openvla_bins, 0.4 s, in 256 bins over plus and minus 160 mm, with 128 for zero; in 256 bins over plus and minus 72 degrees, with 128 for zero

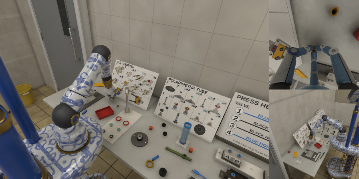R -188 71 1305, 5 66 75, -89 37 -26, 8, tips 0 -12 146, 10 6 146, -10 6 146. Base. Camera 1631, 2 -82 -57

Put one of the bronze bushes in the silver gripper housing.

80 103 97 134 139 146 0 128 128 128 128 128 128 128 128 128 128 128 128
